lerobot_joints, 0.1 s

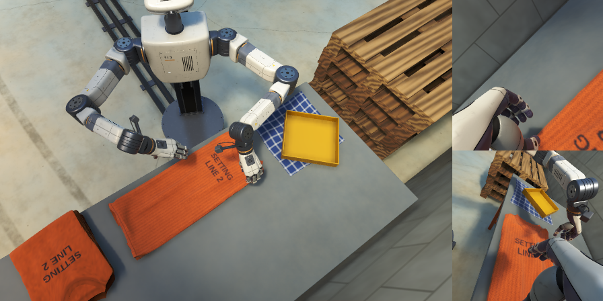R joints 92 32 -72 80 115 -83 -45, 558 -78 973, 0 0 -100, -11 99 0, 96, tips 15 -12 123, 21 106 124, 4 107 125, -12 107 122, -28 104 102. L joints 95 41 -90 90 60 -79 68, 668 223 903, 0 0 -100, -96 -29 0, 31, tips 15 -24 124, 21 -70 125, 4 -70 125, -13 -69 122, -28 -72 110. Torso joints 549. Base. Camera 1025 67 2006, -40 7 -91, 14 99 2
{"right_j1.pos": 91.8, "right_j2.pos": 32.4, "right_j3.pos": -72.0, "right_j4.pos": 80.5, "right_j5.pos": 115.1, "right_j6.pos": -83.2, "right_j7.pos": -45.1, "right_grip.pos": 100, "right_thumb_x.pos": 15.3, "right_thumb_y.pos": -12.2, "right_thumb_z.pos": 123.0, "right_index_x.pos": 21.1, "right_index_y.pos": 105.8, "right_index_z.pos": 124.2, "right_middle_x.pos": 4.0, "right_middle_y.pos": 106.6, "right_middle_z.pos": 125.0, "right_ring_x.pos": -12.4, "right_ring_y.pos": 107.1, "right_ring_z.pos": 121.7, "right_little_x.pos": -28.2, "right_little_y.pos": 104.4, "right_little_z.pos": 102.2, "left_j1.pos": 95.4, "left_j2.pos": 41.2, "left_j3.pos": -89.8, "left_j4.pos": 89.9, "left_j5.pos": 59.8, "left_j6.pos": -78.6, "left_j7.pos": 67.8, "left_grip.pos": 32, "left_thumb_x.pos": 15.2, "left_thumb_y.pos": -24.1, "left_thumb_z.pos": 124.4, "left_index_x.pos": 20.7, "left_index_y.pos": -69.7, "left_index_z.pos": 125.4, "left_middle_x.pos": 3.8, "left_middle_y.pos": -69.6, "left_middle_z.pos": 125.4, "left_ring_x.pos": -12.9, "left_ring_y.pos": -69.4, "left_ring_z.pos": 121.8, "left_little_x.pos": -27.7, "left_little_y.pos": -71.8, "left_little_z.pos": 109.6, "t1.pos": 549.0, "forward.pos": 0.0, "left.pos": 0.0, "turn_left.pos": 0.0}

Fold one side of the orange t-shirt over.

{"right_j1.pos": 92.5, "right_j2.pos": 29.4, "right_j3.pos": -73.3, "right_j4.pos": 78.2, "right_j5.pos": 115.8, "right_j6.pos": -82.7, "right_j7.pos": -46.6, "right_grip.pos": 100, "right_thumb_x.pos": 15.2, "right_thumb_y.pos": -12.2, "right_thumb_z.pos": 123.1, "right_index_x.pos": 21.2, "right_index_y.pos": 105.8, "right_index_z.pos": 124.3, "right_middle_x.pos": 4.0, "right_middle_y.pos": 106.6, "right_middle_z.pos": 125.0, "right_ring_x.pos": -12.4, "right_ring_y.pos": 107.0, "right_ring_z.pos": 121.8, "right_little_x.pos": -28.0, "right_little_y.pos": 104.1, "right_little_z.pos": 102.4, "left_j1.pos": 95.3, "left_j2.pos": 41.3, "left_j3.pos": -89.8, "left_j4.pos": 90.0, "left_j5.pos": 59.7, "left_j6.pos": -78.5, "left_j7.pos": 67.9, "left_grip.pos": 32, "left_thumb_x.pos": 15.2, "left_thumb_y.pos": -23.4, "left_thumb_z.pos": 124.4, "left_index_x.pos": 21.1, "left_index_y.pos": -70.0, "left_index_z.pos": 125.9, "left_middle_x.pos": 3.7, "left_middle_y.pos": -69.6, "left_middle_z.pos": 125.4, "left_ring_x.pos": -12.8, "left_ring_y.pos": -69.4, "left_ring_z.pos": 121.8, "left_little_x.pos": -27.7, "left_little_y.pos": -72.0, "left_little_z.pos": 109.7, "t1.pos": 549.6, "forward.pos": 0.0, "left.pos": 0.0, "turn_left.pos": -1.7}
